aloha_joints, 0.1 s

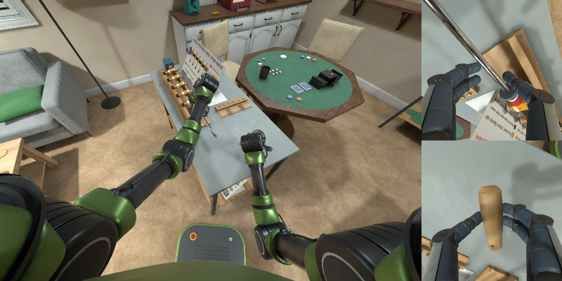R joints -13 3 117 -33 -78 -139, 550 -185 852, 22 -7 -97, -83 52 -22, 25, tips 0 -20 145, 12 23 146, -12 22 147. L joints -15 46 64 -39 -102 -92, 735 108 911, 14 -7 -99, 18 98 -5, 34, tips 0 26 146, 12 -25 146, -12 -25 147. Torso joints 548. Base. Camera 105 8 1543, 57 3 -82, 6 -100 0
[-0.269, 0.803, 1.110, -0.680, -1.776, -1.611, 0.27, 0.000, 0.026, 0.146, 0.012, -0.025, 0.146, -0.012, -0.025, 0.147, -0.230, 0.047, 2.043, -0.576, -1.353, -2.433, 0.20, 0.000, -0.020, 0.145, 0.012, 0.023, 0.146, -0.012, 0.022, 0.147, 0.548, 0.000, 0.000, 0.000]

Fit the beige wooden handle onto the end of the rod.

[-0.272, 0.809, 1.098, -0.682, -1.773, -1.605, 0.27, 0.000, 0.026, 0.146, 0.012, -0.025, 0.146, -0.012, -0.025, 0.147, -0.224, 0.048, 2.039, -0.570, -1.350, -2.436, 0.08, 0.000, -0.006, 0.139, 0.012, 0.010, 0.142, -0.012, 0.009, 0.142, 0.548, -0.008, 0.021, -0.019]
